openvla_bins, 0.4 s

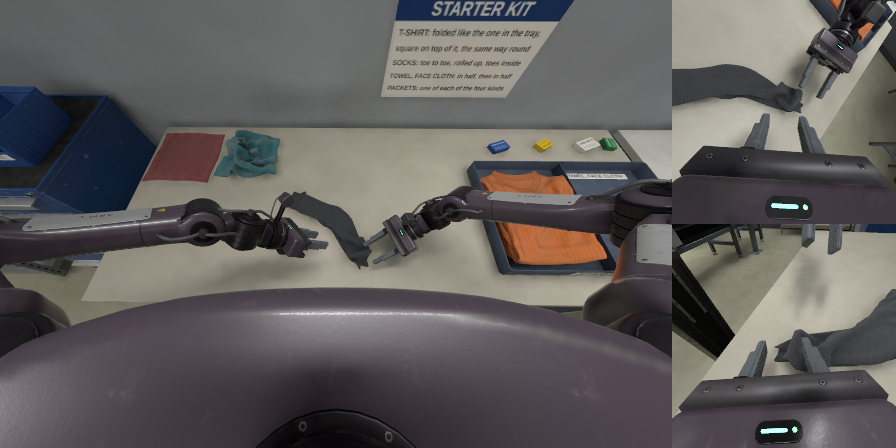R 109 84 676, -79 53 32, -39 -83 39, 49. L -48 43 611, 67 14 73, 58 51 -63, 40. Base. Head 0 63. Camera 713, 0 -45 -89

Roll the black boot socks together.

112 143 149 133 124 125 150 128 128 128 128 128 128 94 128 128 128 128 128
